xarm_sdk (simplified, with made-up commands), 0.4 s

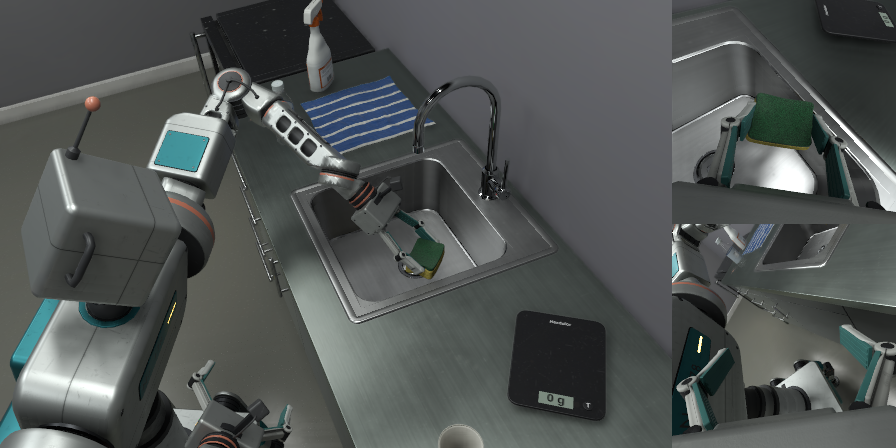R 358 -62 1037, -5 87 -48, 84 -22 -49, 144. L 652 355 942, 69 -26 -67, -35 -94 0, 78. Camera 684 -621 1994, -16 70 -69, 99 12 -11
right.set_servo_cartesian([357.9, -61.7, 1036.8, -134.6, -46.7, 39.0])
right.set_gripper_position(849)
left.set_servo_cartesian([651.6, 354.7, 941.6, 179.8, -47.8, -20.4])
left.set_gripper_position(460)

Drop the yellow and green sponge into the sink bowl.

right.set_servo_cartesian([358.2, -61.5, 1036.6, -134.7, -46.7, 39.0])
right.set_gripper_position(850)
left.set_servo_cartesian([676.9, 401.6, 841.2, 180.5, -46.5, -12.7])
left.set_gripper_position(455)
